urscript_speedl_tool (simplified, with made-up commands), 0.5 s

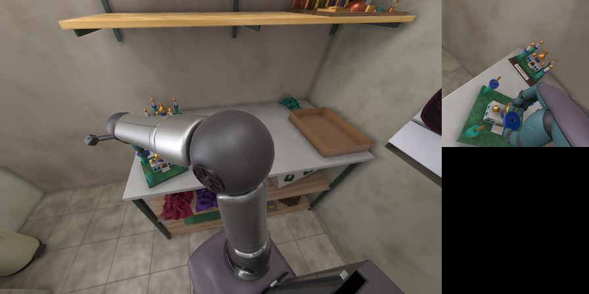R -313 446 417, 0 100 0, -36 0 93, 25, tips 15 26 124, 24 66 126, 6 67 125, -10 42 56, -22 42 51. Base. Camera 1466, 0 71 71, 100 0 0

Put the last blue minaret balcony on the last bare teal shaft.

speedl(in_tool([0.026, -0.012, 0.056, 0.01, -0.01, -0.02]), a=5)
rq_move(227)
set_thumb([0.000, 0.000, 0.000])
set_index([0.000, 0.000, 0.000])
set_middle([0.000, 0.000, 0.000])
set_ring([0.000, 0.000, 0.000])
set_little([0.000, 0.000, 0.000])
set_base([0.000, 0.000, 0.000])
